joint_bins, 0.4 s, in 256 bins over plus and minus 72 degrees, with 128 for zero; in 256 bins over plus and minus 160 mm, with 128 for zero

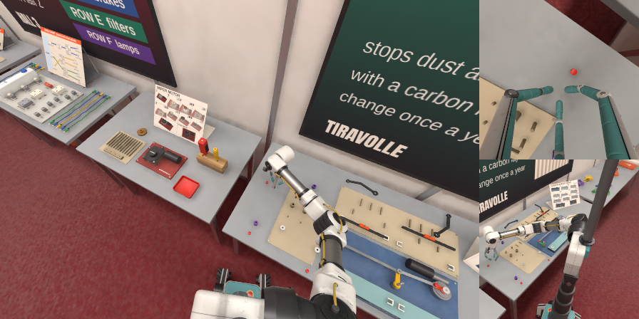R joints 54 20 -62 73 54 -92 63, 650 -130 44, -1 0 -100, 94 -33 -1, 28, tips 0 -21 200, 18 10 199, -18 11 200. Torso joints 476. Base. Camera 49 2 1179, 55 8 -83, 13 -99 0

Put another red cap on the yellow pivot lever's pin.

132 119 125 114 127 133 121 41 128 128 128 128 128 128 128 128 128 129 128 128 128
